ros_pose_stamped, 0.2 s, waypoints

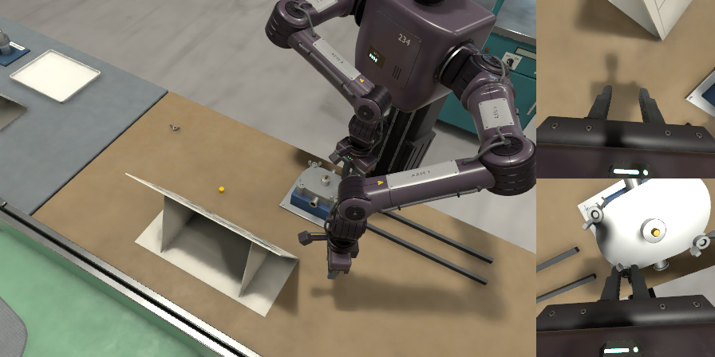R 294 114 111, 0 0 -100, 12 -99 0, 15. L 506 299 91, -1 0 -100, -60 -80 1, 40. Base. Camera 971 598 1088, -38 -49 -78, -82 56 5
right_pose: {position: {x: 0.2945, y: 0.1142, z: 0.1113}, orientation: {x: 0.998, y: 0.060, z: 0.001, w: 0.001}}
right_gripper: {position: 0.0153}
left_pose: {position: {x: 0.5056, y: 0.2989, z: 0.0910}, orientation: {x: 0.949, y: -0.315, z: -0.002, w: 0.003}}
left_gripper: {position: 0.0404}
base: {forward: 0.0000, left: 0.0000, turn_left: 0.000}

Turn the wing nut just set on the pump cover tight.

right_pose: {position: {x: 0.2941, y: 0.1137, z: 0.1116}, orientation: {x: 0.999, y: 0.054, z: 0.001, w: 0.001}}
right_gripper: {position: 0.0403}
left_pose: {position: {x: 0.5055, y: 0.2991, z: 0.0911}, orientation: {x: 0.949, y: -0.315, z: -0.002, w: 0.003}}
base: {forward: 0.0000, left: -0.0001, turn_left: 0.000}
